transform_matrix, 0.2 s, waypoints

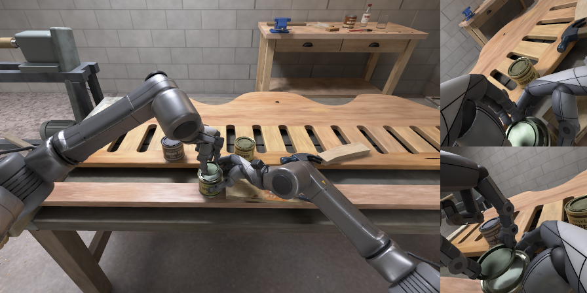R 626 32 91, -6 86 -50, 100 8 1, 64, tips 12 11 134, 25 90 135, 6 92 135, -11 90 132. L 625 36 148, -1 0 -100, -94 34 1, 39, tips 14 -23 134, 26 -76 136, 6 -80 135, -11 -46 60. Camera 143 0 576, 80 1 -61, 1 -100 0
right matrix: -0.043 0.997 -0.063 0.626 0.503 0.076 0.861 0.032 0.863 0.005 -0.505 0.091; gripper: 0.064; thumb: 0.012 0.011 0.134; index: 0.025 0.090 0.135; middle: 0.006 0.092 0.135; ring: -0.011 0.090 0.132
left matrix: -0.343 -0.939 -0.007 0.625 -0.939 0.343 0.005 0.036 -0.002 0.008 -1.000 0.148; gripper: 0.039; thumb: 0.014 -0.023 0.134; index: 0.026 -0.076 0.136; middle: 0.006 -0.080 0.135; ring: -0.011 -0.046 0.060

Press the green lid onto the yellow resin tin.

right matrix: -0.038 0.998 -0.052 0.625 0.504 0.064 0.861 0.032 0.863 0.007 -0.506 0.092; gripper: 0.050; thumb: 0.013 0.042 0.129; index: 0.024 0.073 0.133; middle: 0.007 0.083 0.134; ring: -0.011 0.086 0.131
left matrix: -0.343 -0.939 -0.004 0.625 -0.939 0.343 0.001 0.035 0.001 0.004 -1.000 0.140; gripper: 0.024; thumb: 0.017 -0.052 0.126; index: 0.024 -0.061 0.132; middle: 0.006 -0.069 0.132
